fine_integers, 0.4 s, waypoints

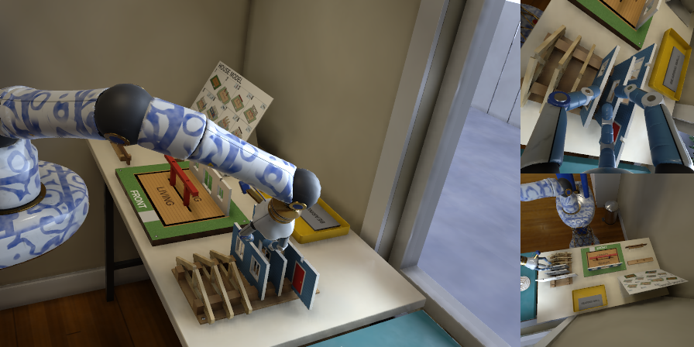R 549 -222 133, 10 58 -81, 100 -5 8, 26, tips 0 -21 147, 18 11 147, -18 10 146. Base. Camera 43 -1010 764, 47 76 -46, 88 -46 13
54868,-22217,13339,-19208,-18679,-7063,2578,0,-2103,14662,1765,1067,14676,-1831,1034,14641,0,0,0

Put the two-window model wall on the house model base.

54911,-22512,10690,-19330,-18779,-6865,2558,0,-2167,14646,1796,1077,14688,-1843,1031,14636,-2,-13,-1
